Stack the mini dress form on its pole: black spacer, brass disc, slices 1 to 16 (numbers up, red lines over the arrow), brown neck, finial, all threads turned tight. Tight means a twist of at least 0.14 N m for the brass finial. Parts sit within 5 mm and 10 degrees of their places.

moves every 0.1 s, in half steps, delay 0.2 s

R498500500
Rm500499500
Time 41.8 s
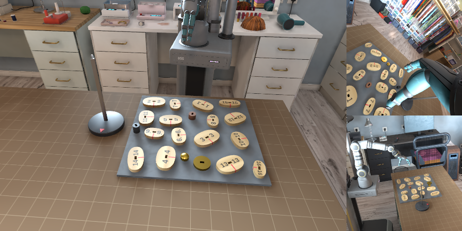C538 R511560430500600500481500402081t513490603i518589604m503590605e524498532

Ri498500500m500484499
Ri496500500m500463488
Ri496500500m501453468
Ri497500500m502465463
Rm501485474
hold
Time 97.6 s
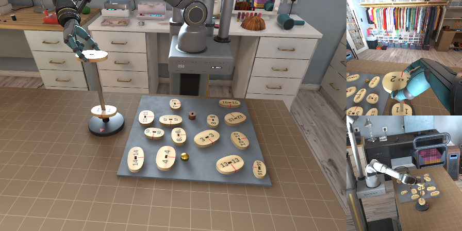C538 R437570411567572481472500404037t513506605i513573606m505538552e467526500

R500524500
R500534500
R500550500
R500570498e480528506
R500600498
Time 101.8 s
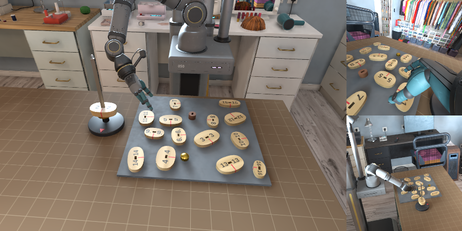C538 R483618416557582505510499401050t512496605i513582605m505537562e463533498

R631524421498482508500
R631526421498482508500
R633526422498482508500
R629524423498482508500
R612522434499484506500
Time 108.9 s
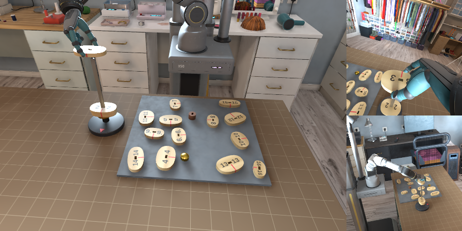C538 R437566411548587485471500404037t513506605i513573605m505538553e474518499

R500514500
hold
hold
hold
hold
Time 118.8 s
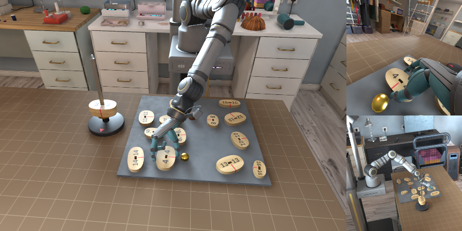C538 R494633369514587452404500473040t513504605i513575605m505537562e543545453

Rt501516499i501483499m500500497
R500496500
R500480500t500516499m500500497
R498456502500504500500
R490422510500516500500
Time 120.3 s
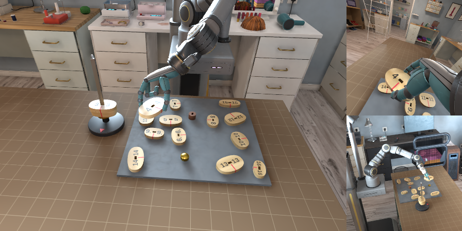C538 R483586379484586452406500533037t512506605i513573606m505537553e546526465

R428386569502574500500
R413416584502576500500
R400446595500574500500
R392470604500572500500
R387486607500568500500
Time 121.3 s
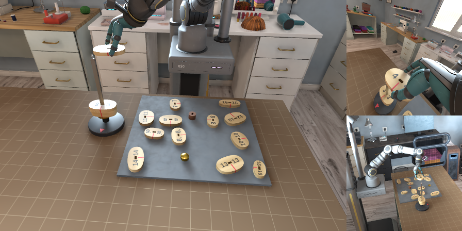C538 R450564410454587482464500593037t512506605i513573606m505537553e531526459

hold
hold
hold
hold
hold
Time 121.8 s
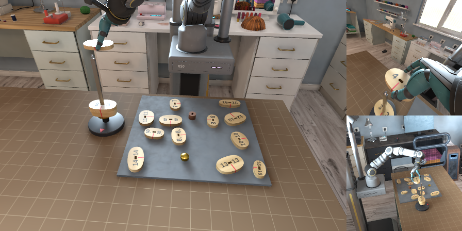C538 R442564419451587490480500598037t512506605i513573606m505537553e524527457

R491502484500498500500
R482504468500494500500
R477508454500490500500
R475510452500488500500
R483510464
R490510479
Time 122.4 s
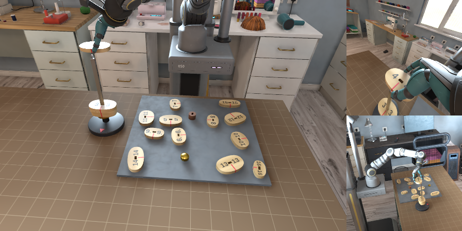C538 R440565414452587489477500597037t512506605i513573606m505537553e521530455

R496510491
R498512498
R498514500
R498514500
hold
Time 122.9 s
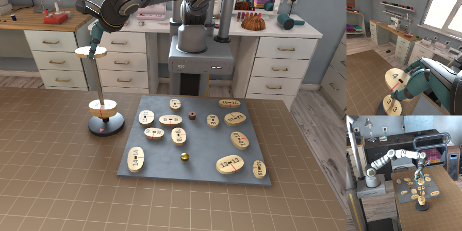C538 R438567411452587487474500597037t512506605i513573606m505537553e518533454

hold
hold
hold
R500504500t502516499m500501499
R500510500
R500514500500498500500
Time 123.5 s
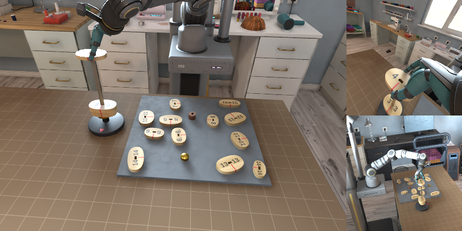C538 R438569411452587487474500597037t512506605i513573606m505537553e518533454

R500518500
R500518500
R500520502500500500500
R500524502
R500532500
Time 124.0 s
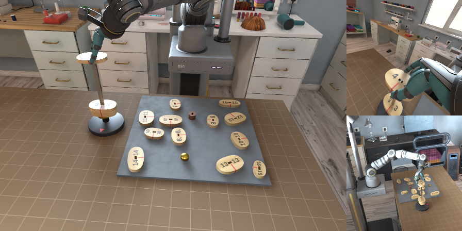C538 R438572411452587487473500596037t513506605i512573606m505538552e519534453

R498550500
R498570500
R498600500
R498628500
R500648500
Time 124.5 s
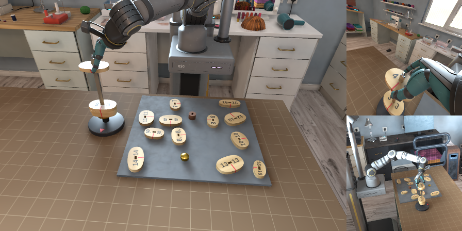C538 R438582411452587487474500596038t513506605i512573606m505538552e520537452

R500652502
R500628502
R500596502
R500562500
R498540500
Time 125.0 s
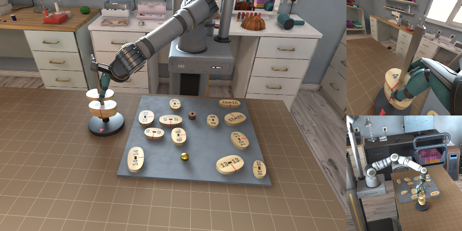C538 R438607411452587487474500596038t513506605i512573606m505538552e521547448

hold
hold
hold
hold
Rt500512500i501488500
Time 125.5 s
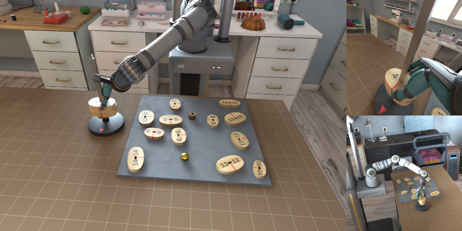C538 R438612411452587487473500596038t513506605i512573606m505538552e520550448

R500494502t500504500i500496500
R500476500500498500500t500499500i500501500
R504452501500492500500t500499500i500501500
R519420498500472500500t500498500i500502500
R537394498500448498500t500498500i500502500
R554374497503426495500t500497500i500503500
R562366499506414491500m500499504
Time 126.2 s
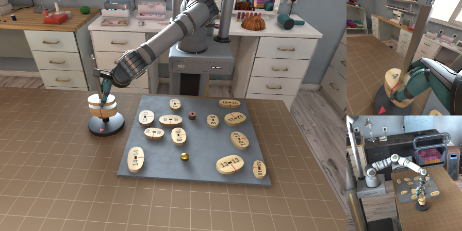C538 R439605410453587483467500594042t512503605i512576606m505538552e525542450

R566368498511408488500t500498500i500502500m500500505
R570376496515404487500m500500505
R577400494517400489500t501499500m500500505
R586430492516398491500m500499504
R599474488516398493500m500499504
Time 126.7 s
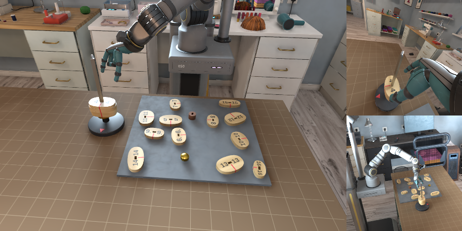C538 R452580409473590466421500562046t512500605i512579606m505537558e536516470

R609514486515398495500
R616550484513400499500
R620572484510402500500
R620586483504404499500
R622592485498406498500
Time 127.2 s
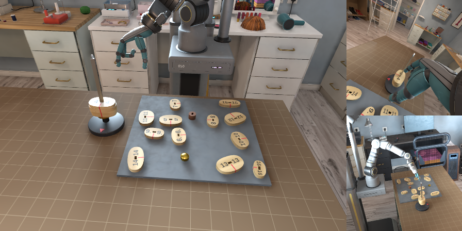C538 R472578407499594467400499500046t513499605i512579606m505536562e534504488

R620594484493406494500
R618594484490406492500
R614590483488408489500
R612584483486410487500e436512456
R614582483485410483500
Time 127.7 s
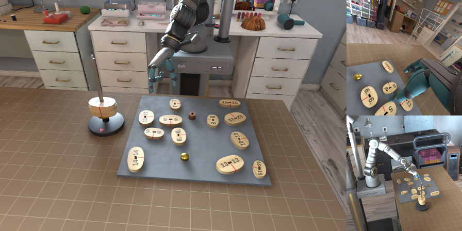C538 R493594404518594471415500447046t513499605i512579606m505536562e530503490

R618586482488410479500
R622594485492408478500
R620596483496408481500
R607586486499416485500
R588572488500430490500
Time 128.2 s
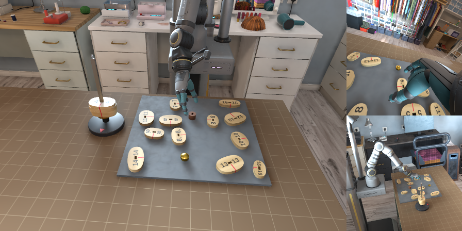C538 R518612400542589484465499406046t513499605i512579606m505536562e521510474

R559550492501454494500
R532528494501474496500
hold
hold
hold
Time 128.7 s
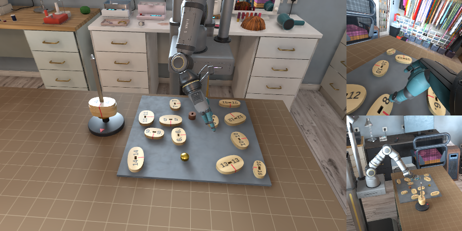C538 R533623399550587502503500400046t513499605i512579606m505536562e520518464

hold
B499498500
R498500500 B496489500
B491474500
B486459500
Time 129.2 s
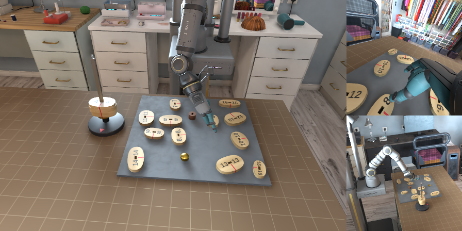C538 R532623399550587502503500400046t513499605i512579606m505536562e519518465

B483448499
B481443499
B481444499
B483451499
B487462499
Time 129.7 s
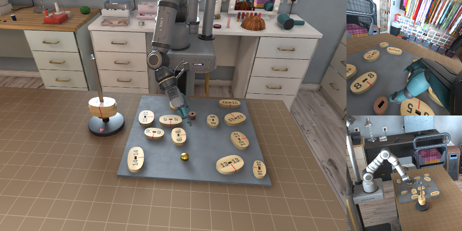C538 R510623408550587502503500400046t513499605i512579606m505536562e500518472

B492477500
hold
hold
hold
hold
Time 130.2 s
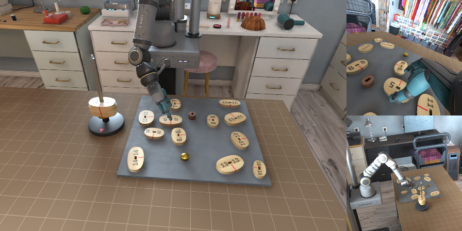C538 R497623413550587502503500400046t513499605i512579606m505536562e484518478

hold
R498512500
R498524500t500505501i501496501m500500499
R498534502t500501500i501499500m500501500
R498538502t500503500i501498500
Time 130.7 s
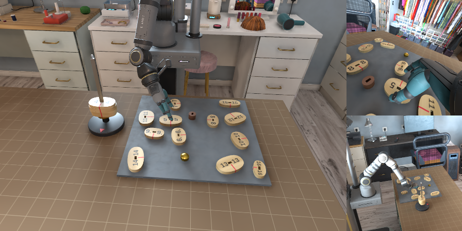C538 R497624413550587502503500400046t513499605i512579606m505536562e484519478

R498538502t500508500i500492500m500500498
R496536501t500499499i500500499m500499500
R496526501t500502500i500498500
R498516502t500496500i500504500m500500501
hold
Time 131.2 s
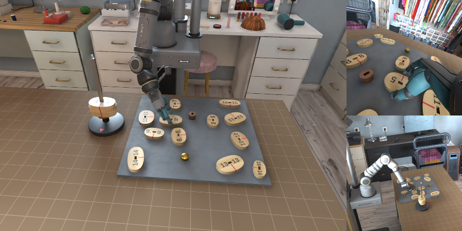C538 R496632413550587502503500400039t513504605i513574605m505536562e484524474

hold
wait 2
R498502500t500504500i500497500
Rt500509500i500491500
R498504500t500510500i500490500
R500502500t499500500i500500499
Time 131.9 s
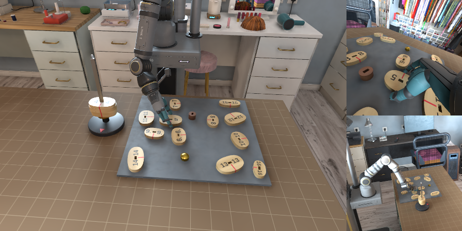C538 R496633414550587502503500400037t513505605i513573606m505537562e484525473

Rt500505500i500495500m500500499
R500496500t500512499i500489499m500500497
R498480500t501515499i501486499
R494456499t501516498i501483498m500500497
R478426495500502500500t501516498m500500497
R458400493
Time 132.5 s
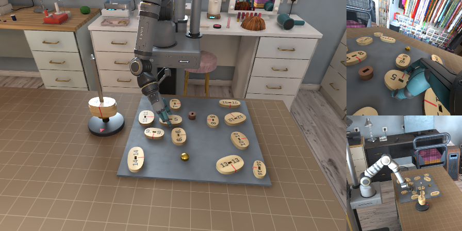C538 R496632413550587502503500400032t513509605i513570605m505537559e483523474

R439380489m500500497
R425370488500504500500
R419364487
R415362488500504500500i502483498m500500498
R415362488
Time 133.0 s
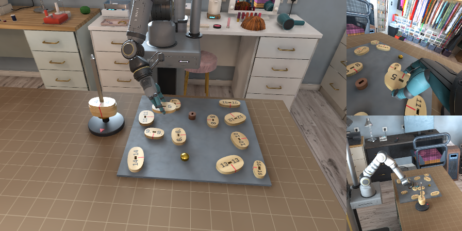C538 R488612412550587501502500400032t513509605i512570605m505537555e481512485

R415362488500504500500
R415362486m500501499
R415362486500504500500
R415362486
R413366488502504500500
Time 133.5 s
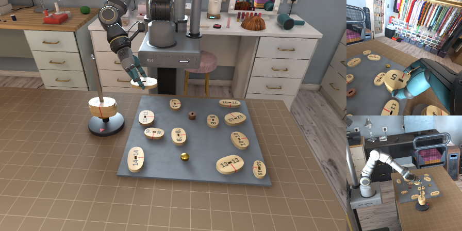C538 R472586409550587499499499400032t513509605i513570605m505537553e479506494

R403378486
R389400483500504500500
R372440479500504500500
R361480479500504500500
R371508481500504498500
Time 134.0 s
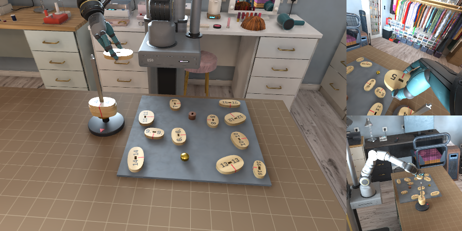C538 R454563406550587499497500400032t513509605i513570605m505538553e474508493

R393520483
R431516489
hold
hold
hold
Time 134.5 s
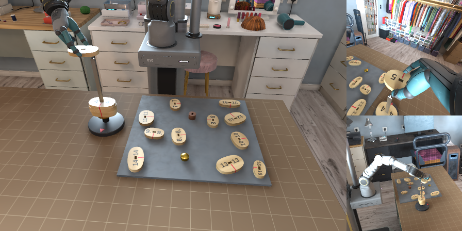C538 R433564403550586498495501400032t513509605i513570605m505538553e464517484

hold
hold
R509502514
R520506529
R530508541
R534510544
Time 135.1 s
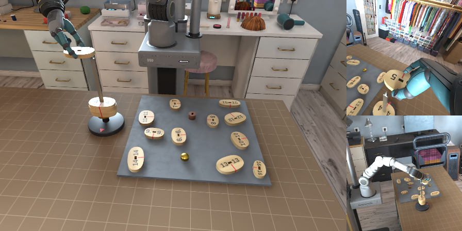C538 R432564404550586498495500400032t513509605i513570605m505538553e465516485

R526510532
R514512519
R505512507500500500500
R500512502
R500512500
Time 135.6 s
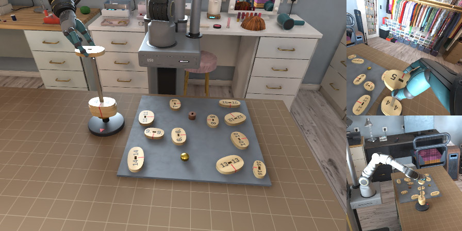C538 R437566410550586497495500400032t513509605i513570605m505538553e468511490

R500512500
R500510500
hold
hold
hold
